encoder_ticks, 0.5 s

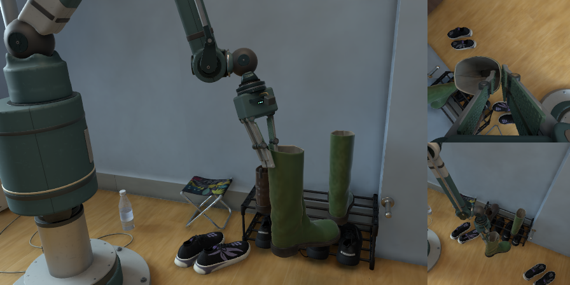R joints 25 44 166 -16 76 -115, 642 -381 585, 10 -34 -93, -99 -5 -9, 16. Torso joints 20. Camera 133 -1258 1002, 33 88 -33, 93 -37 -6
2338,2543,3932,1866,2916,734,16,20

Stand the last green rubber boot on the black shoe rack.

2348,2541,3930,1969,2843,381,0,21
